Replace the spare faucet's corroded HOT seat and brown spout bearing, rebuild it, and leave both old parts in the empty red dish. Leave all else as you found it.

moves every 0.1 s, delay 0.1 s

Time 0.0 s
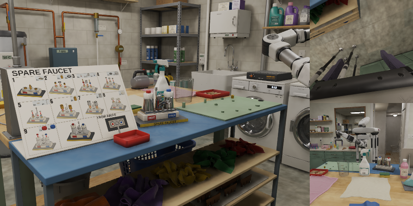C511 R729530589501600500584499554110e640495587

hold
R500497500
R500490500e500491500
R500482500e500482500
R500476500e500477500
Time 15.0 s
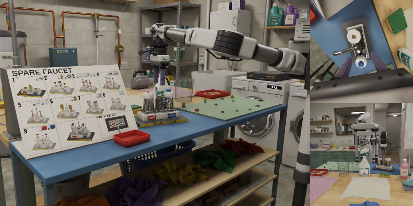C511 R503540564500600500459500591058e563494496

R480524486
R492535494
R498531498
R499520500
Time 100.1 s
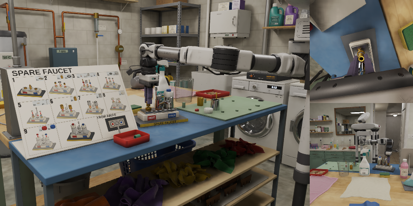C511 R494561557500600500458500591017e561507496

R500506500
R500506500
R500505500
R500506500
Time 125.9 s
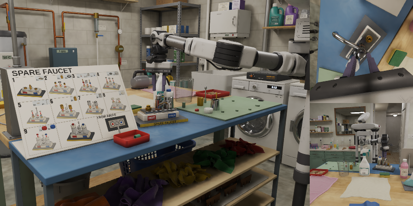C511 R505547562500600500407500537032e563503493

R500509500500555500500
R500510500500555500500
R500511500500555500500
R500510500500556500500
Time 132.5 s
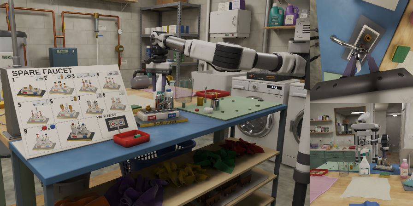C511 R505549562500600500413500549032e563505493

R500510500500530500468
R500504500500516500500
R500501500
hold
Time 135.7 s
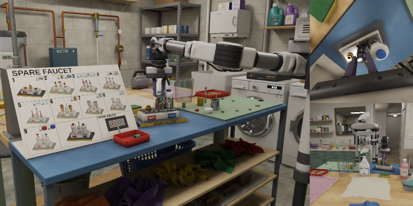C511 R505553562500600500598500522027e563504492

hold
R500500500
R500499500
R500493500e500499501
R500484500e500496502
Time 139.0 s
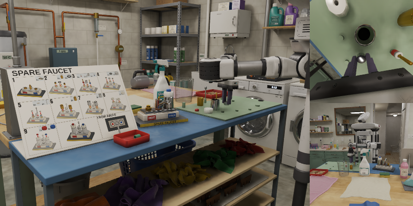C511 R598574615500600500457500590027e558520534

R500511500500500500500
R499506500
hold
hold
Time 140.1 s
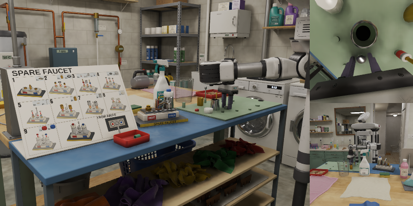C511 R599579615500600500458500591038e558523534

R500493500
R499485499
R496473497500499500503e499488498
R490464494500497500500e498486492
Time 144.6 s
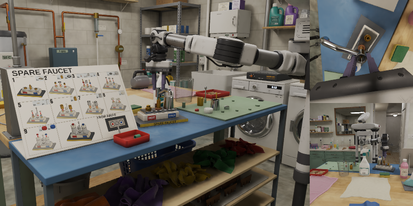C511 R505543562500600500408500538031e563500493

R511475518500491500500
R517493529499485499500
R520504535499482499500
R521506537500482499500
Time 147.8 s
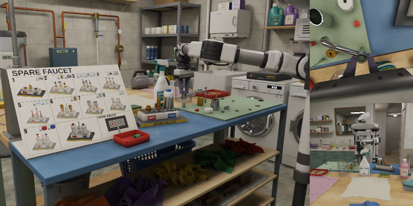C511 R541561623504600500423503437031e559501534

R500505500
R500505500
R500505500
R500505500
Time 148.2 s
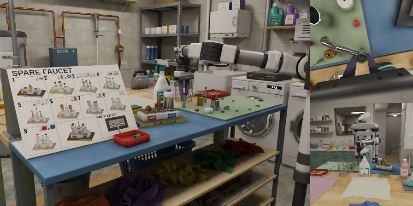C511 R541563623504600500423503436031e558503534

R500505500
R500505500
R500505500
R500505500
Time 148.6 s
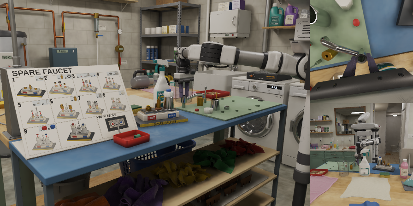C511 R541566623504600500423503436031e558504534

R500505500
R500505500
R500505500
R500505500
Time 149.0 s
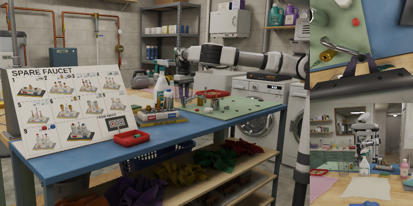C511 R541568623504600500423503436031e558505534

R500505500
R500505500
R500504500
R500504500
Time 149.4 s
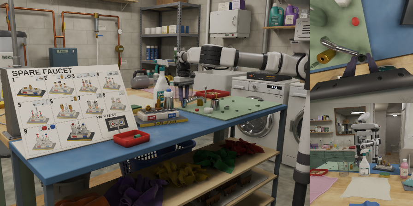C511 R541570623504600500423503436031e558506534

R500505500
R500505500
R501504500
hold
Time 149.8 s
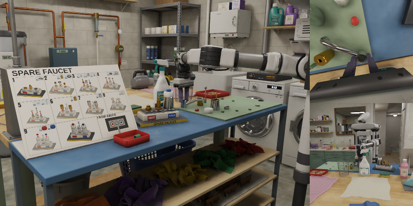C511 R541572623504600500423503436031e558507534

R500500500
hold
hold
R500500500500500500510
R500500500500500500509
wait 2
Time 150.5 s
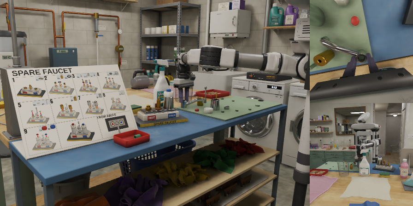C511 R541573623504600500423503436031e558507534

hold
hold
R500497500
R500490500
R499479498500501500500
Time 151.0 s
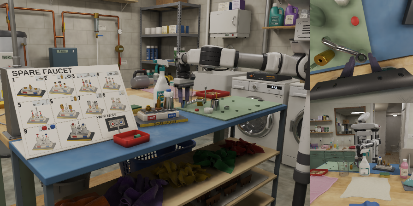C511 R541572623504600500423503436040e558507534

R497466494500503500500
R494457490500505500500
R492454486500507500500
R490455484500508500500
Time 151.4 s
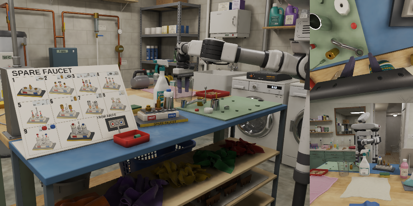C511 R539556620504600500420503440040e559500532

R489458482500509500500
R487468477500511500500
R483483471501514500500
R480494466501516500500
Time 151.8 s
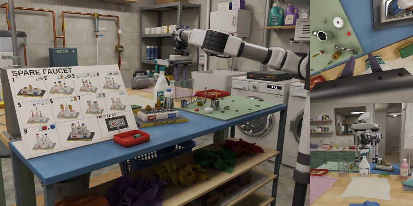C511 R534540611503600500411503454040e560492526

R479498464500518501500
R479498464500518501500
R479498464500517500500
R479499464500518500500
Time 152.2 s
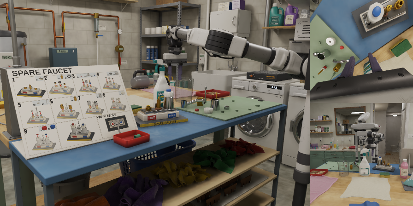C511 R525539595502600500402502479040e560493514

R479499464500518501500
R479498464500518501500
R479498464500518501500
R478499463500517500500
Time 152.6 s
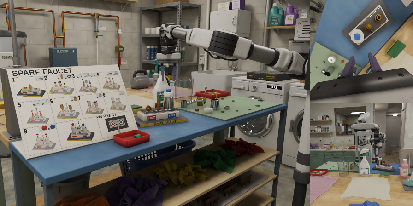C511 R516538579501600500400501506040e561494504

R479499464500517500500
R481503467500516501500
R484511473500514501500
R489525482500510500500
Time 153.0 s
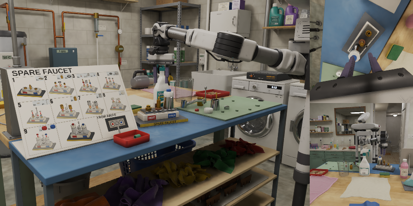C511 R507539564500600500405500530040e563496495

R495541492
R499549498
R500548500
R500540500
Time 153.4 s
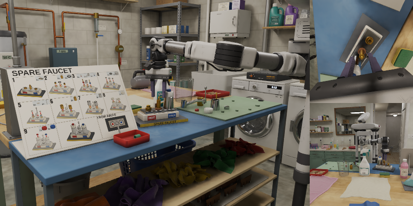C511 R505557561500600500407500536040e563504492

R500527500
R500515501
R500509500
hold
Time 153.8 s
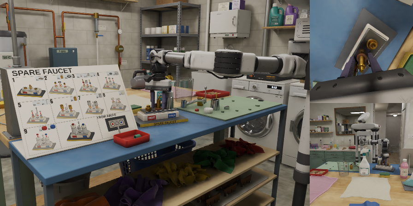C511 R505568561500600500407500536040e563510491

R500501500
hold
hold
R500500500500500500460
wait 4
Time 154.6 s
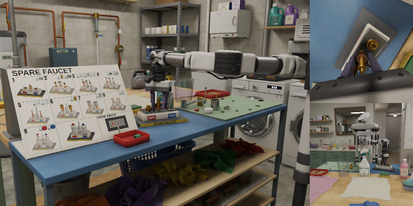C511 R505568561500600500407500536035e563510491

hold
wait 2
R500497500
R500490500
R500476500
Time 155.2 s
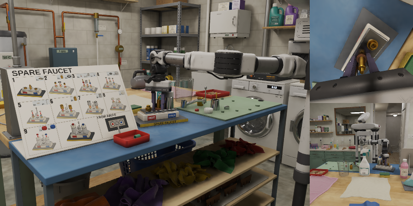C511 R505568561500600500407500536031e563510491

R500462500
R500453499e501481503
R499451498
R495464489500502500500
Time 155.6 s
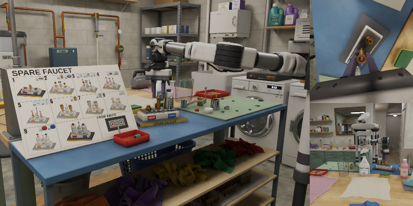C511 R505553561500600500407500536031e563503491

R490487473500505500500
R485506460500508500500
R482515454500509500500
R482518453499509500500
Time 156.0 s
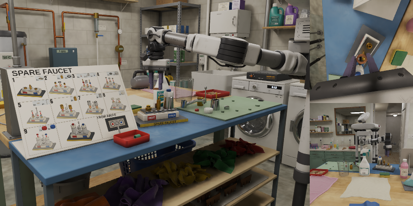C511 R501545550500600500409500543031e565500487

R482519452499509500500
R481519452500509500500
R481518452500509500500
R481518453500509500500
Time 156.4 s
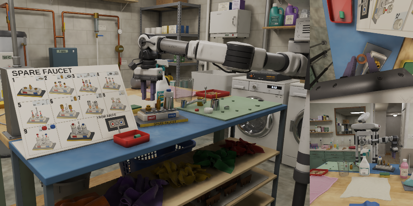C511 R493553529500600500416500555031e568505480

R481519453500509500500
R481519452500509501500
R481518452500509501500
R482518454500508500500
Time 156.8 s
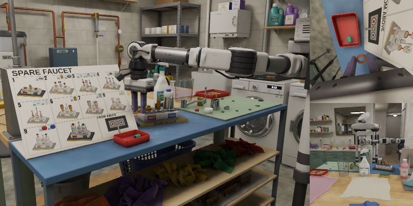C511 R485561509500600500425500566031e570509477

R483519459499508500500
R487518469499506501500
R493515482499504501500
R497509492
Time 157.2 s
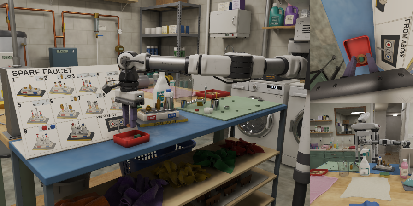C511 R478569491500600500433500574031e568513480

R499504498
hold
hold
hold
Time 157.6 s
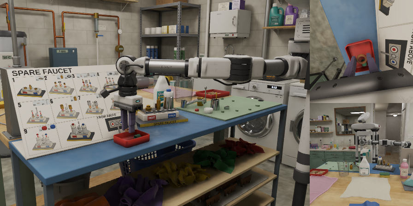C511 R477572489500600499434500575031e568514480

R500503500
R500508500
R500515500
R499519501501500500500
R500517501
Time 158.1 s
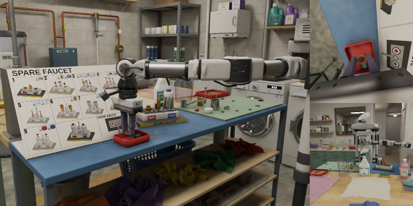C511 R477575489500600499434500575031e568516480

R500511500
R500507499
R500505500
hold
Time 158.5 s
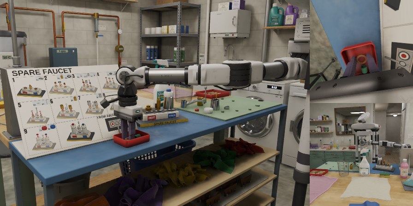C511 R477581489500600500434500575031e567518481

hold
hold
R500500500500500500510
R500500500500500500508
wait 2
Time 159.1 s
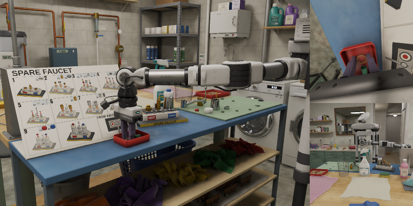C511 R477581489500600500434500575031e567519481

hold
hold
R500496500
R500489500
